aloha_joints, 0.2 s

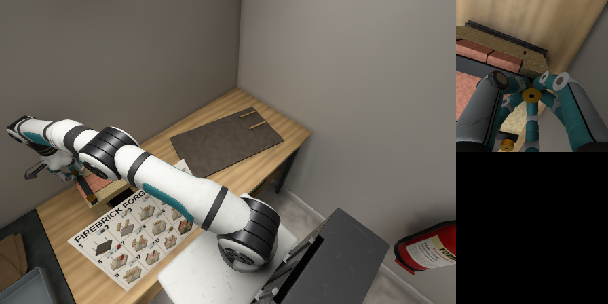R joints -21 68 41 0 72 55, 749 268 180, 0 0 -100, 83 -56 0, 21, tips 0 -19 146, 17 -6 146, 11 15 145, -10 15 146, -18 -5 146. Torso joints 781. Base. Camera -4 136 899, 43 -43 -79, -70 -71 0
[-0.369, 1.185, 0.708, 0.001, 1.249, 0.962, 0.13, 0.000, -0.019, 0.146, 0.017, -0.006, 0.146, 0.011, 0.015, 0.145, -0.010, 0.015, 0.146, -0.018, -0.005, 0.146, 0.781, 0.000, 0.000, 0.000]

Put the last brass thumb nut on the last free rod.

[-0.370, 1.185, 0.711, 0.002, 1.247, 1.442, 0.04, 0.001, -0.008, 0.140, 0.001, -0.001, 0.136, 0.003, 0.001, 0.137, -0.003, 0.002, 0.138, -0.005, -0.001, 0.140, 0.781, 0.000, 0.000, 0.000]
